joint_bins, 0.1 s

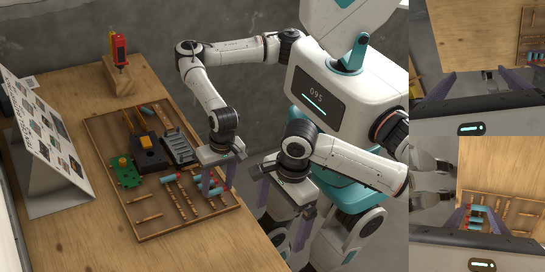R joints 87 23 -89 105 -93 91 -4, 408 -48 68, 1 0 -100, 100 -7 1, 64. L joints 123 49 -100 98 -67 101 -131, 441 251 261, 0 0 -100, 0 -100 0, 128. Torso joints 372. Base. Camera 975 753 1154, -40 -62 -67, -86 50 5

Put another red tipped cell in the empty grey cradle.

130 143 130 136 131 130 121 118 128 128 128 128 128 128 128 255 128 128 128 128
